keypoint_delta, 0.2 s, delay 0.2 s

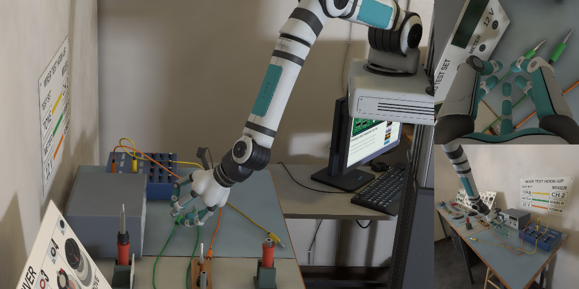R -48 792 1567, -62 74 25, 69 67 -28, 32, tips 0 -25 146, 23 -8 146, 14 20 146, -14 19 146, -23 -7 146. Camera 853, 2 36 93, 100 -5 0

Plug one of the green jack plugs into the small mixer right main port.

R487487494520497543517503524t500499500i502499500m501501500r499501500l498500500
